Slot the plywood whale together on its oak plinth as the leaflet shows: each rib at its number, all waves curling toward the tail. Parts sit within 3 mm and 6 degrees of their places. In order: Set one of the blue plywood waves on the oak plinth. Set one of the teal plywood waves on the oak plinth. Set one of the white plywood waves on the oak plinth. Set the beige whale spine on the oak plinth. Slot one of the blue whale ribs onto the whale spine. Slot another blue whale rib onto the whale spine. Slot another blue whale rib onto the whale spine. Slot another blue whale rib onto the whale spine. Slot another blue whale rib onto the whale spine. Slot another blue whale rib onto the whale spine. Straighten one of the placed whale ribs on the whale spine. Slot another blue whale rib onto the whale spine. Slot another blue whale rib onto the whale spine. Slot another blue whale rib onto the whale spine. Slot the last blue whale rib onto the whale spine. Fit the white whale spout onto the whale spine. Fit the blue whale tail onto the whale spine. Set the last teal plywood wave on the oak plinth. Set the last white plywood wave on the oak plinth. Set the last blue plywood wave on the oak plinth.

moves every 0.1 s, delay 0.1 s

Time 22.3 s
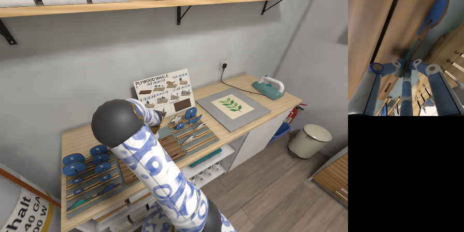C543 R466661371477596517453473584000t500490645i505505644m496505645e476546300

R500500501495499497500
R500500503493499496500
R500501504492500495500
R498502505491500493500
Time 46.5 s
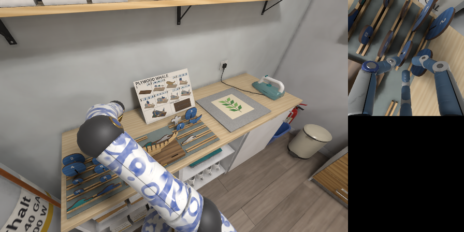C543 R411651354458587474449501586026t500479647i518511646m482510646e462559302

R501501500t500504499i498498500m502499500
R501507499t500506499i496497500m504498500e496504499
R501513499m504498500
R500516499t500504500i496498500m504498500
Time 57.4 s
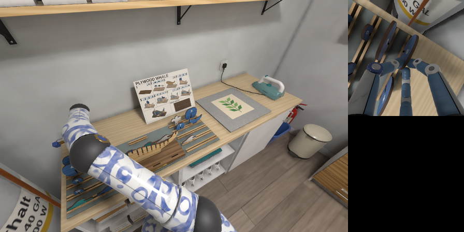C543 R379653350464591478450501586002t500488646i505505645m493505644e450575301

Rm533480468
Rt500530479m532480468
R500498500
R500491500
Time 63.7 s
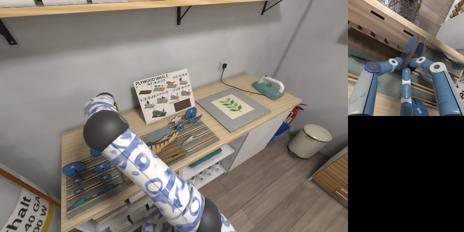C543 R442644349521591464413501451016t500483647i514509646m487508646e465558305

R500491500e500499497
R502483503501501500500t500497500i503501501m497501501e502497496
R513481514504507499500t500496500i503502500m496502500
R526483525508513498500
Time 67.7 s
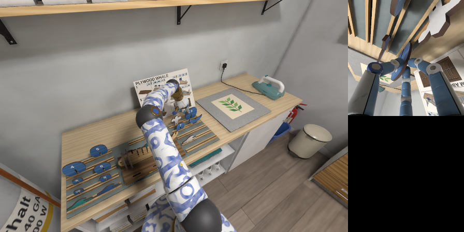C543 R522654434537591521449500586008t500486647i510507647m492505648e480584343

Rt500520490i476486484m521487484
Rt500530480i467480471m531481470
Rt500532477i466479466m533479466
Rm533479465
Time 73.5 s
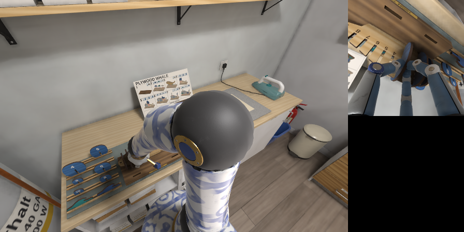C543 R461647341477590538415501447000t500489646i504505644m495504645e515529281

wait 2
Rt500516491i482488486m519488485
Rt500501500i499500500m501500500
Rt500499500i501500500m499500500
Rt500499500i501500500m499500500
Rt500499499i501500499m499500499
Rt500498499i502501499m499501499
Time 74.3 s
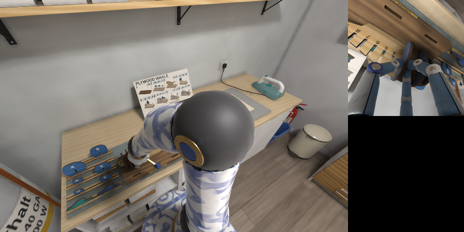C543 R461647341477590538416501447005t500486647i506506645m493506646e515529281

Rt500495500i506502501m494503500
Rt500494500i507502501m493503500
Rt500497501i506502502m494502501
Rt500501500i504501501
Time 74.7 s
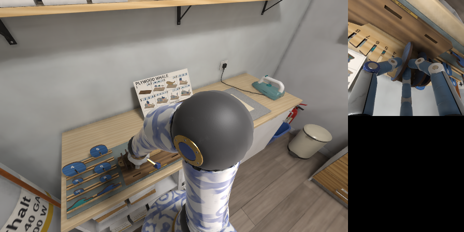C543 R461647341477590538416501447015t500482646i511508645m488508646e515529281

hold
Rt500501500
Ri501500500
Rm499500500
hold
R500495500
R500487500
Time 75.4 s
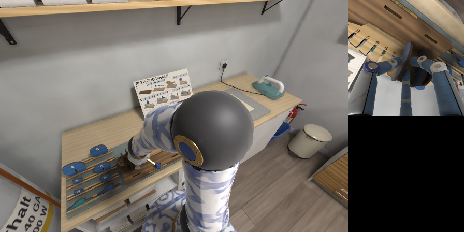C543 R461646341477590538416501447020t500482646i515509646m485509646e515529281

R496479500498503501500t500497500i503502500m497502500
R487474500495509501500
R476477500491514502500
R466486500487519503500t500499500
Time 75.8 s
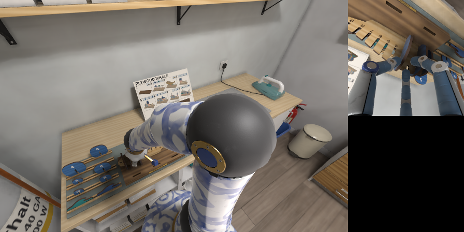C543 R457637341479591535411497454025t500479646i518510646m482510646e518529279

R460493500485521504500
R458497500485522504500
R459499500486522504500
R460501500486522505500
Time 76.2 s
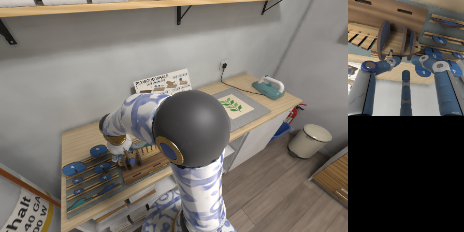C543 R443635341484596523402488482026t500479646i518511646m482511646e507530283

R460502500486522505500
R460502500485522505500
R459504500485522505500
R460505500486522505500e468517512
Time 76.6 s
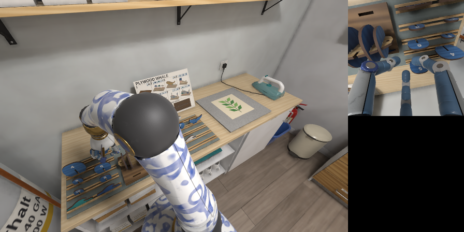C543 R423635339483598506404482522026t500479646i518511646m481511646e488537291

R461505501486522505500
R461506500486522505500
R462508501486522505500
R462509501486523505500
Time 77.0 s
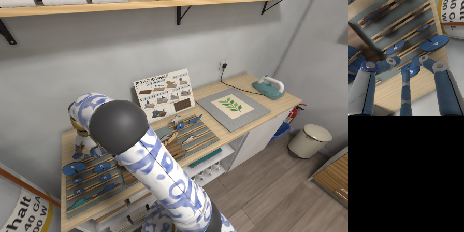C543 R406638338478597491418486555026t500479646i518511646m481511646e475545296

R462511501485523505500
R463513501485523505500
R470516501488519505500
R481516501492513504500
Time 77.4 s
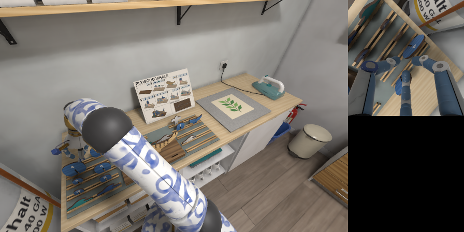C543 R390643338468593480441497581026t500479646i518511646m481511646e467555302

R491512501496508502500
R497506501
R500502501500501501500
hold
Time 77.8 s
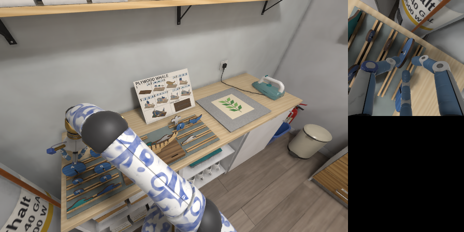C543 R385647338464591478449501586026t500479646i518511646m481511646e465557303

hold
hold
R500505500t500503500i498499500m502499500
R500510500500499499500t500505500i496498500m504498500
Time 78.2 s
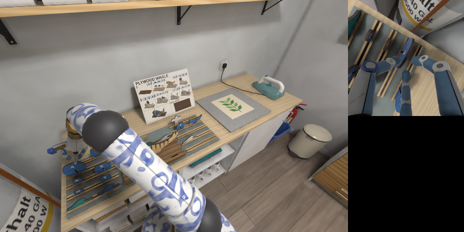C543 R386647338464590478449501586026t500479646i518511646m482511646e465557304

R500512500i496498500m504498500
R501511500500500500500t500505500i496498500m504498500
R501506500t500505500i496497500m504497500
Rt500505500i496497500m504497500
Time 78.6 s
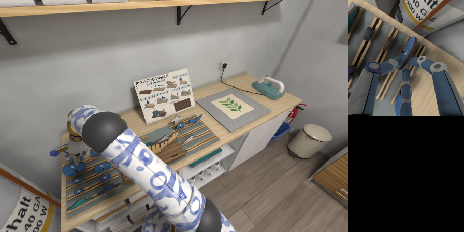C543 R386652338464591478449501586016t500485647i514508646m486508647e464559305

Rt500505500i496497500m504497500
Rt500499500i500499500m505497500
Rm505497500
Rt500503499i498499499m502499499
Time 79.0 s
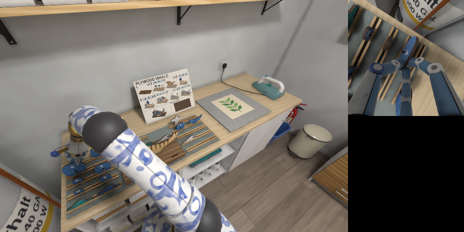C543 R386652338464591478449501586010t500487647i512507647m490506647e464558305

Rt500517492i483490490m514491490
Rt500528484i470483477m527483477
R500500500t500533476i466478467m533478466
Ri470478469m531478467
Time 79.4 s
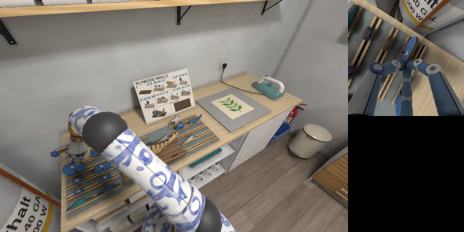C543 R386652338464591478449501586002t500490646i506506645m494506645e464559305

Ri469479467m532479466
hold
R500498500t500531477
R500491500
R503482500500498500500
R513475503500491500500
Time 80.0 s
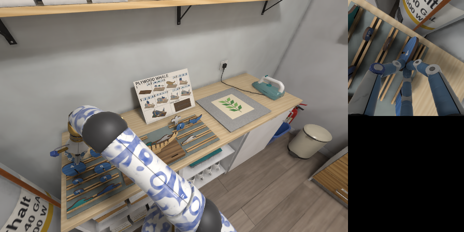C543 R386650338464591477449501586001t500490646i505506644m495506645e465557304

R524472507500483500500
R533471510500477500500
R537471511500474500500
R539472511500473500500e513494509
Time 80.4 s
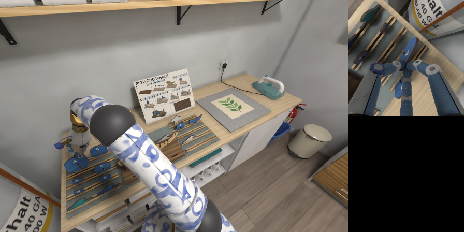C543 R395639340469591471432500573001t500490646i505506644m495506645e470554307

R540474511500473499500
R541474511500473499500
R542475512499473499500
R543477512499473499500
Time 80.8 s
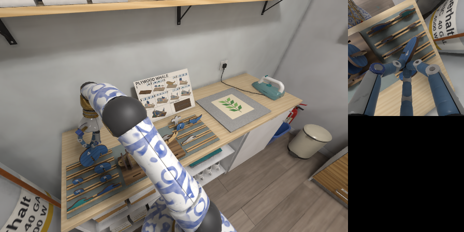C543 R414626345484591461407500537001t500490646i505506644m495506645e477550311

R543479512500473499500
R544480512500473499500
R544482512500472499500
R545485512500472499500
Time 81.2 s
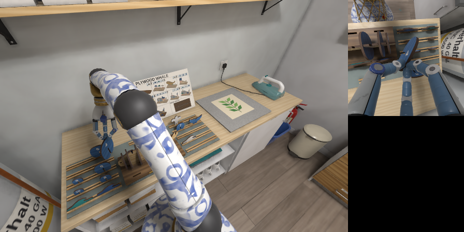C543 R432618351500591458400499499001t500490646i505506644m495506645e483548314

R546488512500473499500
R546494512500474498500
R542500511500475498500
R529507507500482499500
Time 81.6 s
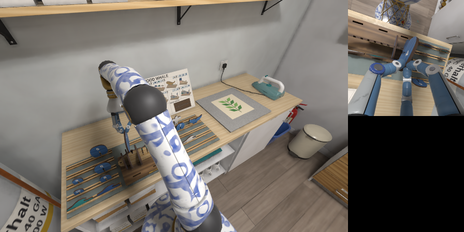C543 R449614355514591461406500465001t500490646i505506644m495506645e487546314

R517511504500490499500
R507508502
R502503501
hold
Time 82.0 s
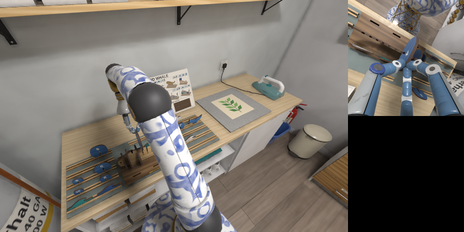C543 R458617358522591463414500449001t500490646i505506644m495506645e489545314

hold
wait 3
R501504500500499500500
R501508500
R501513500500499500500
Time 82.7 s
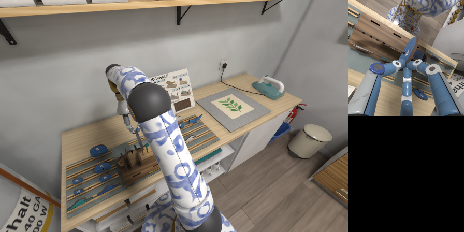C543 R458618358522591464414500449001t500490646i505506644m495506645e489545314

R500517500
R500521500
R500523500
R500523500e494504502
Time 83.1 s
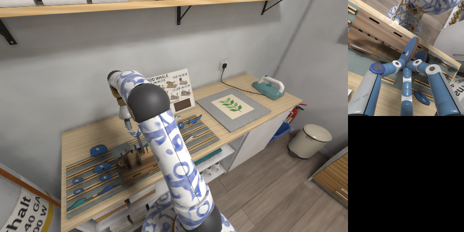C543 R458625358522590464414500448001t500490646i505506644m495506645e488546315

R500522500e494504501
R500523500
R500523500
R500518500
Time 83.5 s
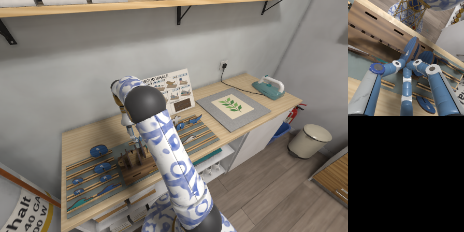C543 R459636358523590464414500448001t500490646i505506644m495506645e485549318

R500513500
R500507500
hold
hold
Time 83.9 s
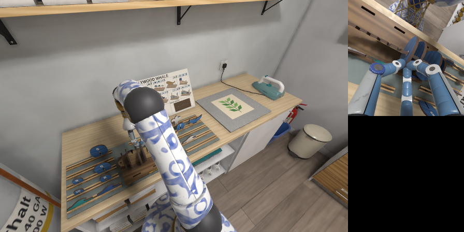C543 R459641358522590464414500448001t500490646i505506644m495506645e485550318

hold
Rt500517490i482488486m518488486
Rt500500499i499500500m501500500
Rt500499500i501500500m499500500
Rt500499500i501501500m499501500
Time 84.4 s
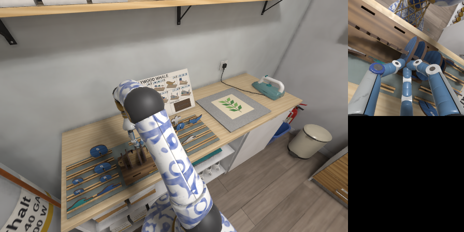C543 R458641358522591464414500448002t500489646i505506645m494506645e485550318

Rt500499499i501500499m499500499
Rt500499499i502501499m499501499
Rt500493499i507502500m493503500
Rt500492500i509502502m492503501
Rt500495501
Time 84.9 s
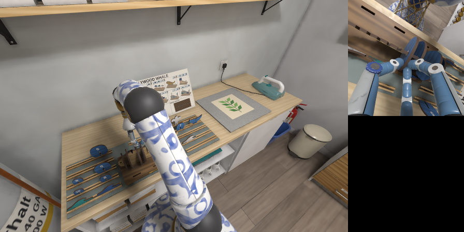C543 R458641358522591464414500448010t500485646i509508644m491508645e485550318

Rm495501501
hold
hold
R496494500501503500500t500499500i502501500m498500500
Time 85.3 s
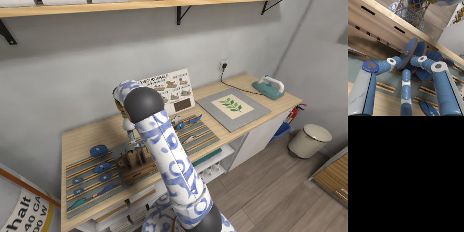C543 R458641358522591464414500448023t500480647i516510646m483510646e485550318

R491488500502507500500
R482489501504514500500i502501500
R474493502506521499500
R469497502507524499500
